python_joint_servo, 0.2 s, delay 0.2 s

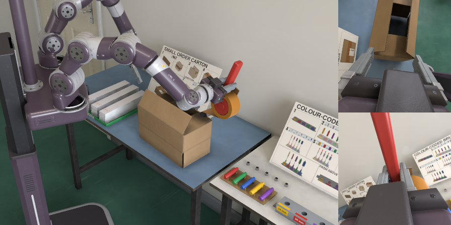R joints 38 31 40 63 -70 -65 61, 634 -403 1226, 94 34 -7, 30 -90 -31, 26. L joints 3 30 23 104 -101 -41 35, 471 66 1052, 20 -63 -75, -95 -31 0, 94. Torso joints 829. Base. Camera -119 -1647 2014, 32 78 -54, 93 -37 0
right.servo_j([0.672, 0.543, 0.699, 1.093, -1.219, -1.127, 1.064])
right.gripper.move(0.026)
left.servo_j([0.054, 0.524, 0.410, 1.812, -1.771, -0.717, 0.603])
left.gripper.move(0.094)
torso.move(0.829)
base.move(0.000, 0.000, 0.000)

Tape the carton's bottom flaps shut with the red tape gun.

right.servo_j([0.665, 0.566, 0.706, 1.083, -1.209, -1.132, 1.044])
right.gripper.move(0.000)
left.servo_j([0.059, 0.525, 0.413, 1.813, -1.768, -0.716, 0.597])
